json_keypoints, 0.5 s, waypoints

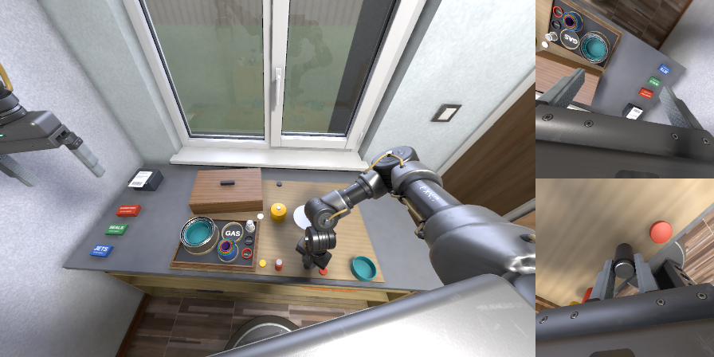R 333 -224 58, 0 0 -100, -78 -63 0, 28. L 470 330 521, 0 0 -100, 0 100 0, 110. Base. Camera 129 -17 777, 68 -15 -72, -22 -98 0
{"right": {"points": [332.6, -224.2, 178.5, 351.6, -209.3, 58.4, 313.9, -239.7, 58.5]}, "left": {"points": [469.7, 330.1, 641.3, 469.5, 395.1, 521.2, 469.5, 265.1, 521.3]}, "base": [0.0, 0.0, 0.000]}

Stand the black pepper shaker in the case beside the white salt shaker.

{"right": {"points": [341.3, -211.9, 225.0, 349.5, -205.6, 105.0, 333.6, -218.5, 105.0]}, "left": {"points": [469.8, 330.2, 641.3, 469.6, 395.2, 521.3, 469.6, 265.2, 521.3]}}
